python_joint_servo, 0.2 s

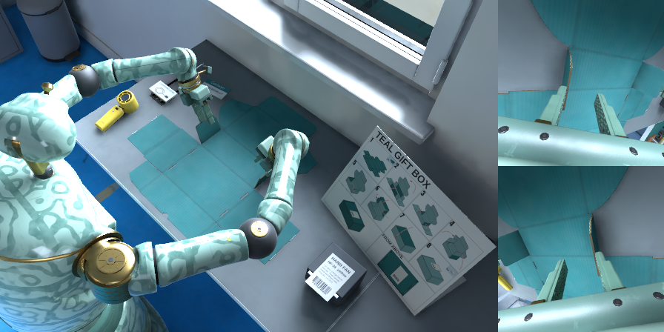R joints 98 32 -85 65 132 -89 55, 655 -162 96, 0 43 -90, 0 -90 -43, 44. L joints 92 24 -72 63 123 -95 63, 654 99 97, -1 -45 -89, -1 -89 45, 43. Torso joints 179. Base. Camera 58 -707 1261, 40 41 -82, 71 -70 0
right.servo_j([1.718, 0.560, -1.486, 1.132, 2.305, -1.549, 0.959])
right.gripper.move(0.044)
left.servo_j([1.600, 0.416, -1.253, 1.107, 2.147, -1.656, 1.108])
left.gripper.move(0.043)
torso.move(0.179)
base.move(0.000, 0.000, 0.000)

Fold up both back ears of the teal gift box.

right.servo_j([1.678, 0.524, -1.462, 1.125, 2.330, -1.454, 0.912])
left.servo_j([1.560, 0.366, -1.213, 1.079, 2.155, -1.580, 1.066])
torso.move(0.177)
